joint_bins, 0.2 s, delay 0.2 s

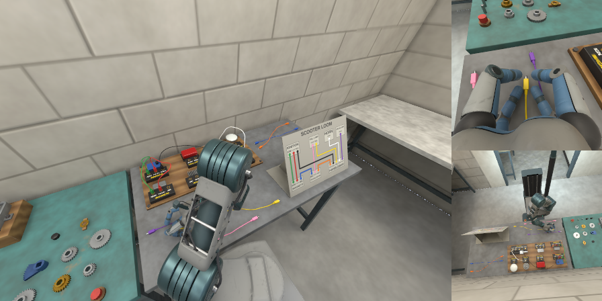R joints -64 119 32 139 -48 38 24, 366 182 878, 18 77 -61, 59 -59 -56, 31, tips 0 -26 157, 26 0 158, 0 25 157, -24 0 157. Torso joints 577. Base. Head -28 42. Camera 14 124 1556, 65 -34 -67, -46 -89 0

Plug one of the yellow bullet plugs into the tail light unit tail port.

128 128 128 128 128 128 128 30 128 136 128 124 128 128 128 124 128 132 128 128 128 128 128 128 128 128
